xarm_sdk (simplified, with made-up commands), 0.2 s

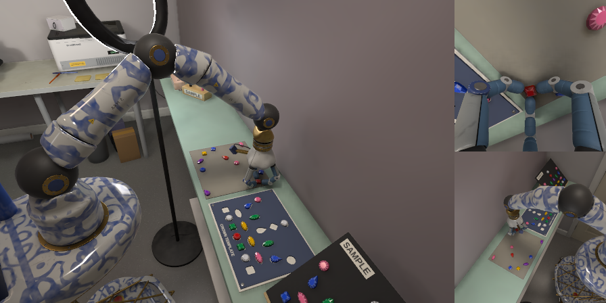R 569 -167 843, -1 0 -100, 100 -1 -1, 23, tips 0 -20 132, 17 10 132, -17 9 132. Base. Camera 43 -568 1467, 55 58 -60, 73 -68 1
arm.set_servo_cartesian([568.7, -166.7, 843.4, -179.6, 0.0, 89.4])
arm.set_gripper_position(139)
arm.move_thumb(0.0, -19.9, 132.3)
arm.move_index(17.1, 9.7, 132.2)
arm.move_middle(-16.7, 9.4, 132.2)
base.move(0.0, 0.0, 0.0)

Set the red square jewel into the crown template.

arm.set_servo_cartesian([568.8, -166.6, 843.4, -179.6, 0.0, 89.4])
arm.set_gripper_position(91)
arm.move_thumb(0.0, -14.9, 132.3)
arm.move_index(13.1, 7.7, 132.2)
arm.move_middle(-12.7, 7.4, 132.2)
base.move(0.1, 0.0, 0.0)
